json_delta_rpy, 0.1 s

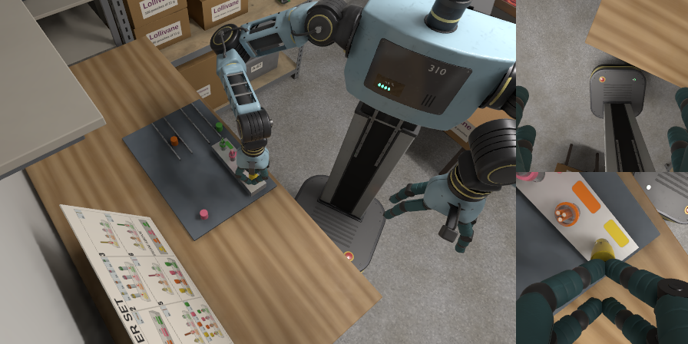R 358 -273 100, -1 0 -100, -44 90 1, 0, tips 19 -4 131, 19 9 131, -19 6 131, -19 -7 130. L 434 126 371, 0 0 -100, 0 -100 0, 112, tips 19 66 131, 19 -66 131, -19 -66 131, -19 66 131. Base. Camera 830 -38 965, -48 -22 -85, -48 88 4

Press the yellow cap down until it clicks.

{"right": {"position": {"x": -0.1, "y": 0.1, "z": -1.3}, "thumb": {"thumb_x": 0.0, "thumb_y": 1.3, "thumb_z": -0.1}, "index": {"index_x": 0.0, "index_y": -1.4, "index_z": -0.5}, "middle": {"middle_x": 0.0, "middle_y": -0.9, "middle_z": -0.6}, "ring": {"ring_x": 0.0, "ring_y": 2.0, "ring_z": -0.8}}}
